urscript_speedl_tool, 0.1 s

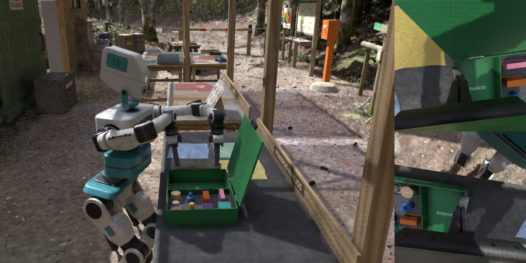R -100 775 1720, 15 99 1, -6 0 100, 2. L 106 775 1732, 1 100 1, 6 1 -100, 2. Base. Camera 903, 0 33 94, 100 -1 0

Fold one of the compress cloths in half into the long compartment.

speedl(in_tool([0.008, -0.097, 0.059, 0.00, 0.00, 0.00]), a=5) # right
rq_move(254) # right
speedl(in_tool([0.001, 0.095, 0.059, 0.00, 0.00, 0.00]), a=5) # left
rq_move(255) # left
set_base([0.000, 0.000, 0.00])
